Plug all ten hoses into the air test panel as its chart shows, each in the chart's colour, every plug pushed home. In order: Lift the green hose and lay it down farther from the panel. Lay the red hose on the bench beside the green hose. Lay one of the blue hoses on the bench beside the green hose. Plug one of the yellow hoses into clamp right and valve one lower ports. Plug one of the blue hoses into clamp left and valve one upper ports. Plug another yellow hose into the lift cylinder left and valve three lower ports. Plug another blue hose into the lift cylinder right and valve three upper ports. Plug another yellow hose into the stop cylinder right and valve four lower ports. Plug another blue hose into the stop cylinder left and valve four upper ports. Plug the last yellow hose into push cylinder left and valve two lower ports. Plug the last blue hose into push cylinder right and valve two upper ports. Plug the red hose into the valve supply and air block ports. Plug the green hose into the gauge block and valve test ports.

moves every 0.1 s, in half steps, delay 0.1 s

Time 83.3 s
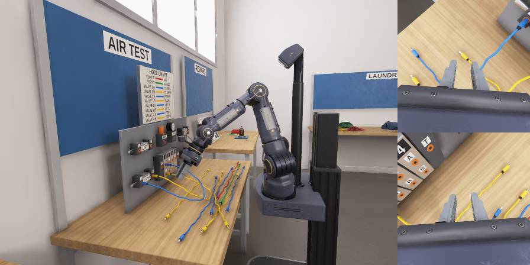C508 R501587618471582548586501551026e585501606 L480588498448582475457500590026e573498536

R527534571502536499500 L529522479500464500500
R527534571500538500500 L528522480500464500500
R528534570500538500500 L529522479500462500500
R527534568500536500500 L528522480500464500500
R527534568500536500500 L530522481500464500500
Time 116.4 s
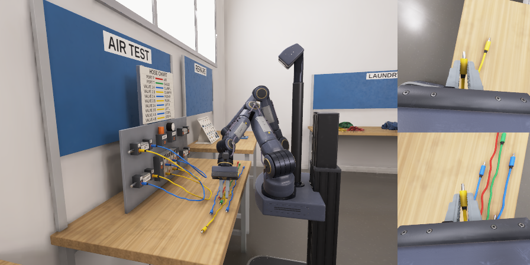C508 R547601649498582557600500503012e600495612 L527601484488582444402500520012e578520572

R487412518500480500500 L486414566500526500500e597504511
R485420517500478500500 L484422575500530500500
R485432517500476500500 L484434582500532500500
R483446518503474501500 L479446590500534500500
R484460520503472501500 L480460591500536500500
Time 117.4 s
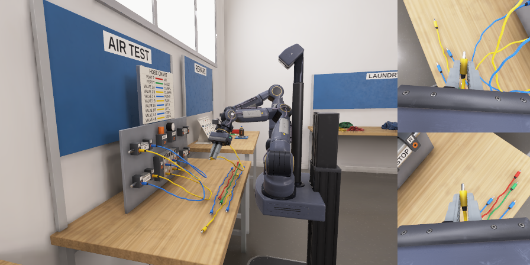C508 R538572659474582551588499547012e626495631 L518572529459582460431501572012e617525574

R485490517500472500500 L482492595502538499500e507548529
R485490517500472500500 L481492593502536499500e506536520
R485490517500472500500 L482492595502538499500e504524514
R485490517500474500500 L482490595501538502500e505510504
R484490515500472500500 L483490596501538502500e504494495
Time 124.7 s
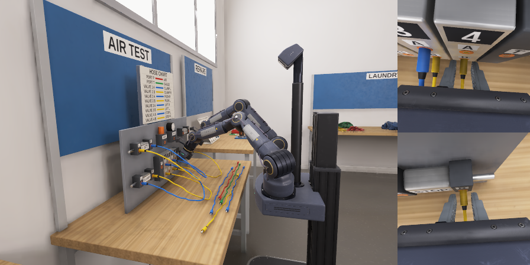C508 R486599686449585515528500596026e574514638 L466609621448584515529500596026e561533576

R505494497 L505494497e473480470
R519472493 L518472491e493468471
R536448489501502502500 L534446486500498500500e520454475
R553436487501508502500 L550430470500492500500e545446478
R561442487500514500500 L553432454500486500500
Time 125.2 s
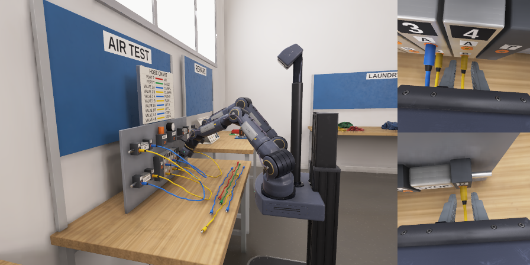C508 R490594685449584516529500596026e579510636 L469603620448584515528500596026e560524568

R566448488500518500500 L555432441500482500500
R571452488500522500500 L558432434500478500500
R573456488502524499500 L558436432497476499500
R576456489502526499500e555468455 L558438427498472501500
R577464491500530500500 L558448420500470500500
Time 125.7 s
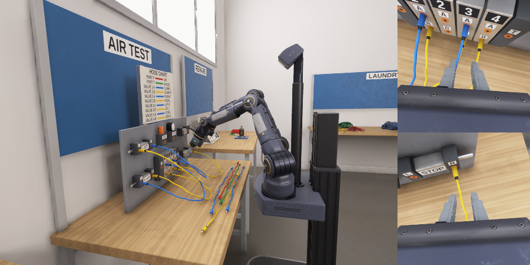C508 R510579682452584526548499588026e599497624 L486583602445584504509501600026e582507558

R577474491500532500500 L559458414500468500500
R580488491502534499500 L559474410498466501500
R581498493502536499500 L558486406498462501500
R577512494502538499500 L553504404497462499500
R573522496502538499500 L548518405497462499500
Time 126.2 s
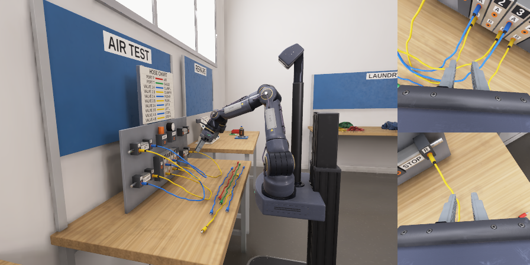C508 R529575680461584538570500572026e610493615 L500575582446583489481500598026e596501551

R569530496503538501500 L542530406498460501500e544510510
R567536497503538501500 L541536409498462501500e536512512
R567542497502538499500 L541542409498462501500e518502498
R563542495502536499500 L540544410498462501500e500492486
R566544496502538499500 L541546409500462500500e498494489
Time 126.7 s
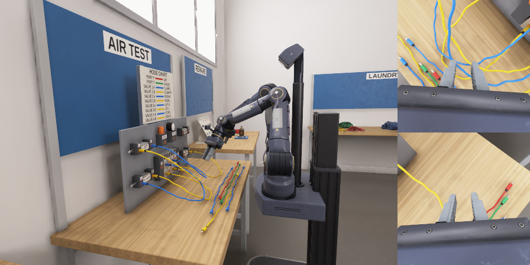C508 R548584679477583551590499543026e605494600 L511584557452583470448501586026e606502550

R566544496503538501500 L543544411500462500500e500500500
R566544496501538502500 L542544414498462501500e500506512
R565542494500536500500 L542544414498462501500e497510521
R565542494500536500500 L540542415500464500500
R568544495500538500500 L543544411498462501500
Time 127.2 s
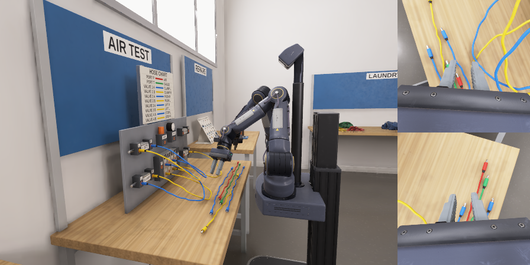C508 R565596678496582557600499509026e593499589 L522596533465582455422501562026e606503551

R563544495500536500500 L543544415498464501500
R562548493503536501500 L541548416498464501500
R551560494503528501500 L533560433501470502500
R537572495500520500500 L525572451500478500500
R522572498498512501500 L514572474
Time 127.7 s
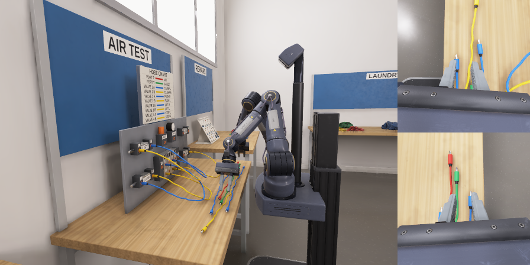C508 R581610676514581556597500476026e577507588 L532610511481582446406500533026e596507560

R509562499 L506562491500498500500
R503538498500500500500 L503538498
hold
hold
hold
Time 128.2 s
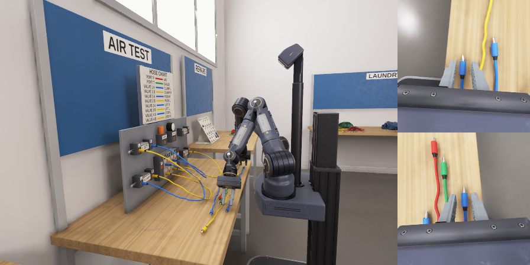C508 R584623676517582555596500471026e567514596 L534623508484582445404500529026e584514567

hold
hold
L503500501
R501498502 L501500502
hold
hold
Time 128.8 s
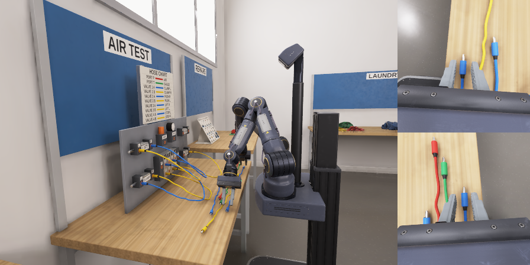C508 R584623676517582555596500471026e567514596 L534623508484582445404500529026e584514567

hold
R503512498500502500500 L503512498501496502500
R503526498498504501500 L503524498
R502526499 L502524499500498500500
R503520498 L503520501
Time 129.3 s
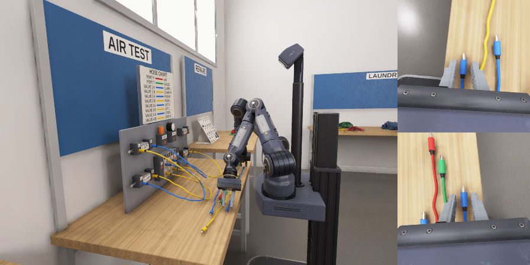C508 R584627677518582554595500470026e565515598 L534627508484582445404500527026e581516569

R502510496
L503504498
hold
R502498499
R502498499500500500474 L500498500500498500474
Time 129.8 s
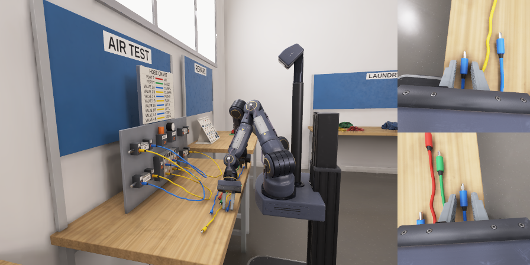C508 R584629676517582554595500470026e563517600 L534629508484582445404500527026e579518571

hold
hold
hold
hold
hold
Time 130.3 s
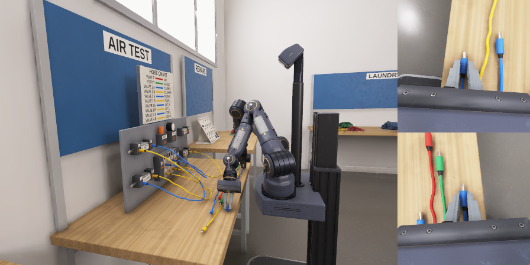C508 R584629676517582554595500470012e563517600 L534629508485582444403500526012e579518571

hold
Le494492490
hold
R502496499 L502496499e493486485
R501470497 L501470502500502500500
R497440495500498500500 L500442504
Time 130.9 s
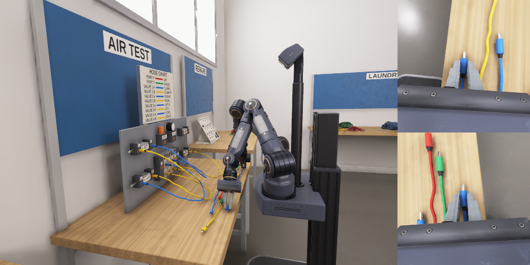C508 R584628676518582554595500470012e563517600 L534628508485582444403500526012e578516568

R489420490500492500500 L497420518500508500500
R476416489502484499500 L489414535500518500500
R467414486502478499500 L484412549500524500500
R461416484500474500500 L482412557500526500500
R459416484500472500500 L481410560498528501500e567472433
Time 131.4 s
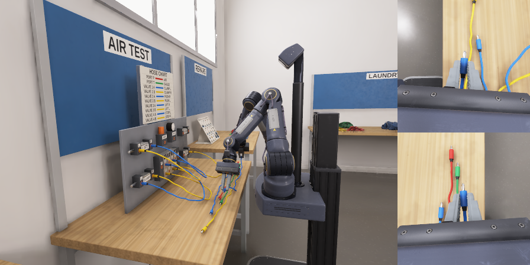C508 R577604673508582556599500486012e585504583 L531603519476582449409500542012e602502550

R459416484500472500500 L481412562498528501500e544470420
R456418483501470502500 L478414566500530500500e526474422
R455422481503468501500 L478420569500532500500e517482441
R449430480502466499500 L477426574500534500500
R445436478500464500500 L474432581500538500500
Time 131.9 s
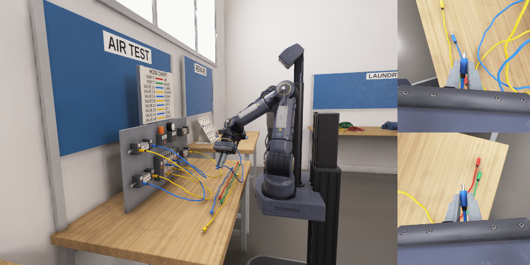C508 R564583668491582557599500516012e607498577 L525581537462582457426500567012e609496533

R447448477500464500500 L475446580500536500500
R444456476500462500500 L475456583501538502500
R445468478500462500500 L475468580501538502500
R449478476500464500500 L475476580500536500500
R447484472500464500500 L476482582500536500500
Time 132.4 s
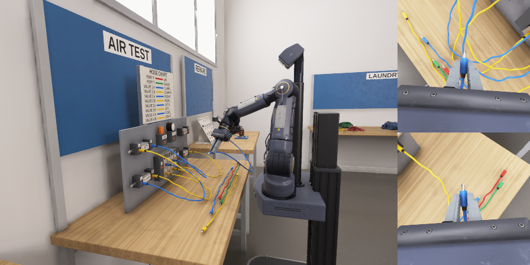C508 R551573663474582551589500545012e618495583 L519571557450582471450500587012e607495530

R445486474498462501500 L476488582500538500500
R448488474498462501500 L478488581501538502500
R448488474501464502500 L478488581503536501500
R448488474501464502500 L478488581502536499500
R448488474500464500500 L478488581500538500500
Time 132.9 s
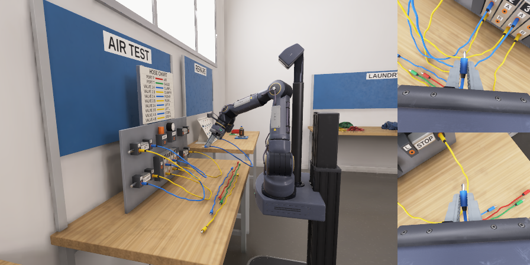C508 R534569656457582538566500575012e623492599 L512567582443582491485500599012e599495536

R447490472498462501500 L479490582500538500500
R447494472500462500500 L476492582503536501500
R437506476500464500500e469502551 L466506581503536501500
R429520482498468501500e440506529 L457520577500534500500
R428540492498476501500e422510515 L447538565500526500500
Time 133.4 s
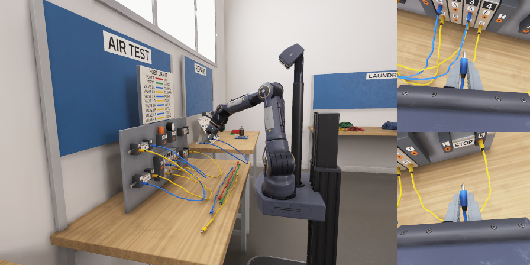C508 R519570650448582523540500592012e620491611 L505567602443582509516500599012e591497541

R428556499501482502500e410514512 L441554549503518501500
R431570507501490502500e403522515 L439566534503510501500
R437578512500496500500e404528517 L440572522
R440580515e405536518 L440572517
R440576517e411542521 L439568516500500500500
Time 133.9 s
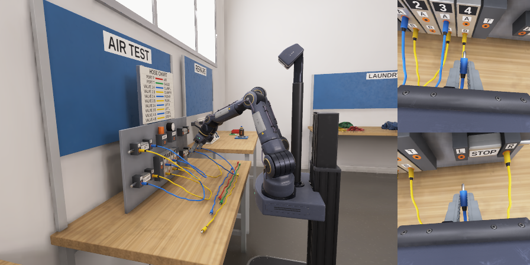C508 R500587652446582516528500596012e596496616 L488584614445582516528500596012e575506554

R441562516e421542518 L439554513
R445538514e437538512 L445534514
R464518507e459524507 L465516508
R487506501e483512504 L487504501
Re496504500
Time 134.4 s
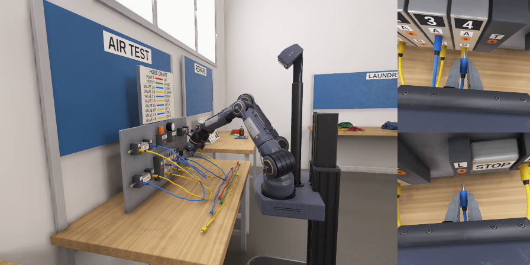C508 R486599656445582516528500596012e578506620 L475595618445582516528500596012e563516562

hold
hold
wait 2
R503498498 L503498498
hold
L502498496
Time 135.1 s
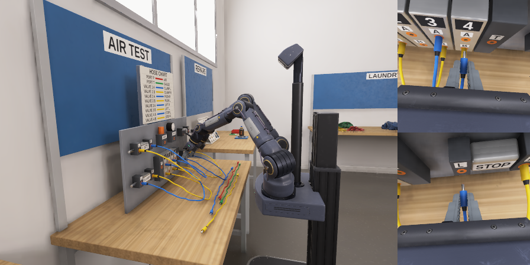C508 R487599656445582516529500596012e578506620 L475595618445582516528500596012e562516562

hold
hold
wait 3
R491498501499500498500 L492498503
R481496503 L482498505
R476498503499500498500 L479498504500502500500
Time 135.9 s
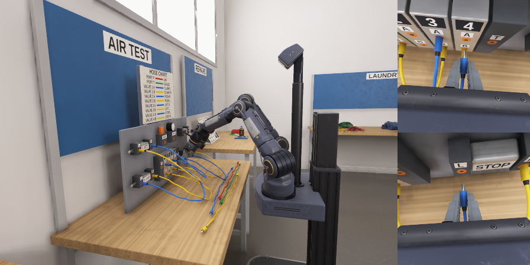C508 R486599656446582516528500596012e577506620 L474595618445582516528500596012e562517562

R479498501 L481498503
R483498504 L483498504
R483496504 L484498505
R483498504 L483498504
R483498504 L482498505
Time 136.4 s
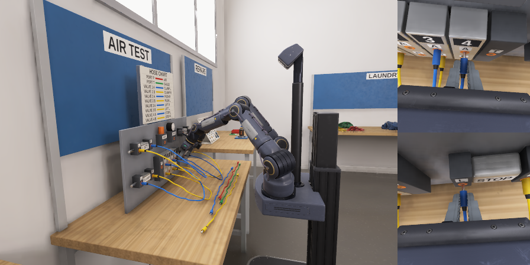C508 R480599658446583516528500596012e573509620 L469595620445582516529500596012e557520562

R477498505 L475498506
R475498506 L475498506
R477498505 L475500506
R479498504 L477500505503500505500
R493498500 L491498501
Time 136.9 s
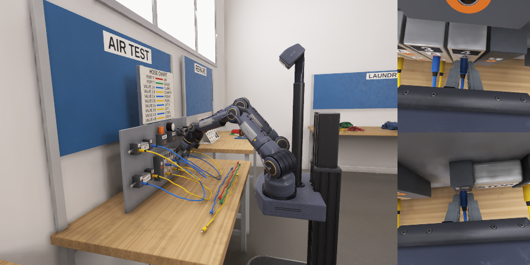C508 R477599659448584515529500596012e570512621 L466595621446583515529501596012e554523563

R501498497 L497498499
R503498498 L502498499
R505498497 L502498499
hold
hold
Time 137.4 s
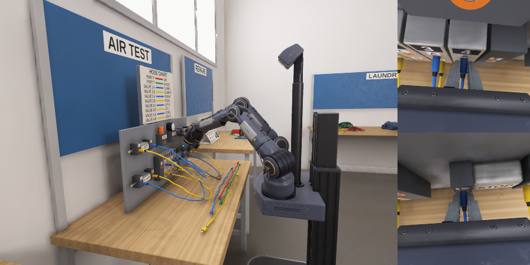C508 R477599659446583516529500596012e571511621 L466595621445582516529500596012e555522563

R502498496500500500514 L501498497501500502514
hold
hold
hold
R503496498
hold
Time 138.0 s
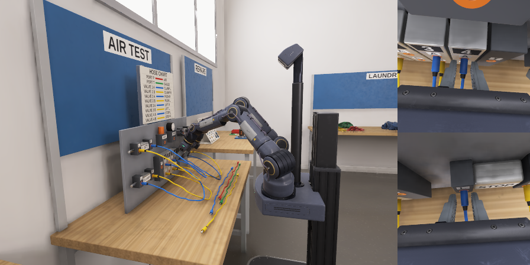C508 R478599658446583516529500596026e571511621 L466595621445582517529500596026e555522563

R511484498 L511484495
R526462493 L527460490
R545442485500504500500 L542444473500496500500
R557438482500510500500e552460462 L550444451500490500500
R562444482500516500500 L551452432500486500500
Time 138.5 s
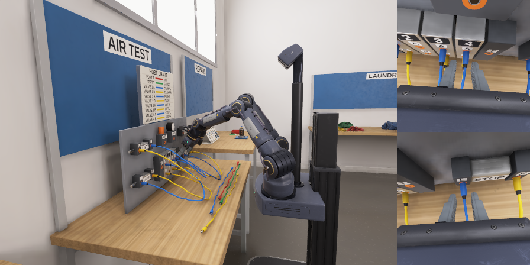C508 R486589656447583518532500595026e581503616 L474585615444581515525500597026e564512558

R565452479500520500500 L548458419500482500500
R568454480500524500500 L548462412500480500500
R570456479500526500500 L548464408499478498500
R570460479502526499500 L547470403499476498500
R566468481502526499500 L544476403500476500500
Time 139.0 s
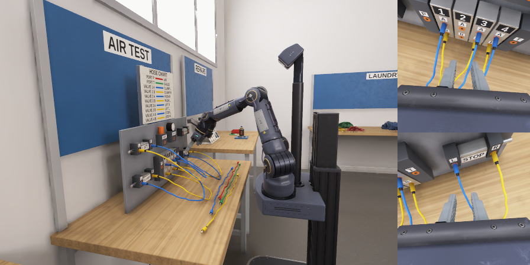C508 R503578651450582527549501587026e594496605 L485576594443582506509499600026e576502547

R565478482500528500500 L541484400500476500500
R565488482500530500500 L537492398499474498500
R562498482502532499500 L532502394497472499500
R557506482502530499500 L526510396498472501500
R554516484502530499500e506520427 L521518396500472500500e528494480
